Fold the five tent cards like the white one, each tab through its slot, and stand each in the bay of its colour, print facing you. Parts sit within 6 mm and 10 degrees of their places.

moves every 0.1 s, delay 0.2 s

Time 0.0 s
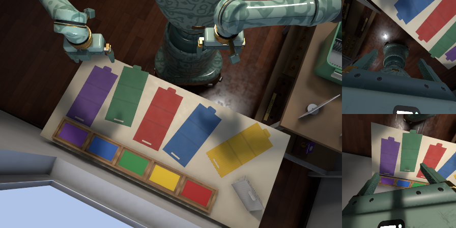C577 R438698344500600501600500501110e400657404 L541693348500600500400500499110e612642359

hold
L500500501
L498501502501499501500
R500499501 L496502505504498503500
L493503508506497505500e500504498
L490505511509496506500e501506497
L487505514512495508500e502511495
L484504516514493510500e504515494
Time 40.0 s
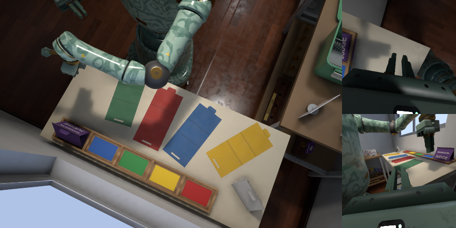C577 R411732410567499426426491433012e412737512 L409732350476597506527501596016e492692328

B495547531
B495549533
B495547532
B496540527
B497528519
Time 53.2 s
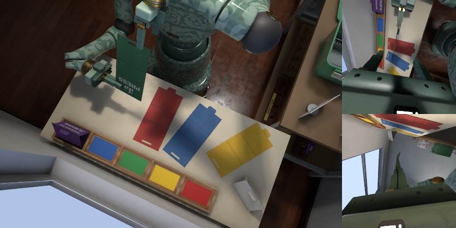C577 R455729332587500451544542579001e449753412 L483675350480591463545542579052e553630329

L495510491
L497508495
L499504498
hold
hold
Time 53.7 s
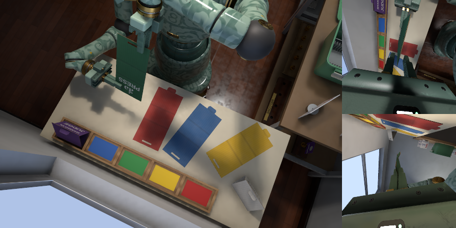C577 R455729332587499451544542579001e449753412 L480679345480591463545542579024e551633327

hold
L500500501500500500476
hold
hold
hold
R500499500504500498500 L499498498
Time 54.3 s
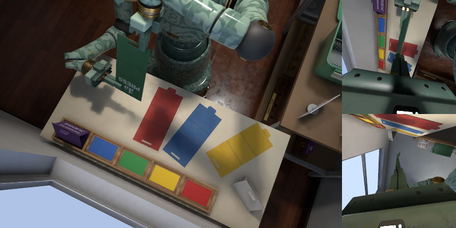C577 R455729332587499451544542579001e449753412 L480679345480591463545542579001e551634327

R500499500511500495500 L496495493
R500499500519500490500 L492494486
R499499499528500485500e489500505 L489494480499500500500
R499498499533500482500 L487495476
R500498500535500481500 L487498474499500500500
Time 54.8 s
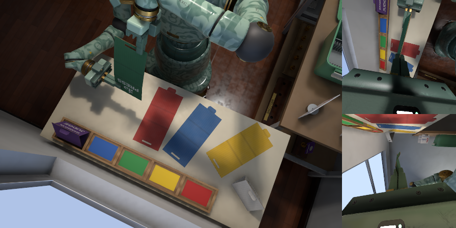C577 R455729332587500451548512587001e446753414 L477676340480591463545542579001e551635326

R500498500535500481500e486500507 L487502475
R499497499534501481500 L487505476498500500500
R499497499535501481500 L487508477
R500497500534500481500e485498507 L488512478e490519492
R500497500534500481500 L489515480498500500500
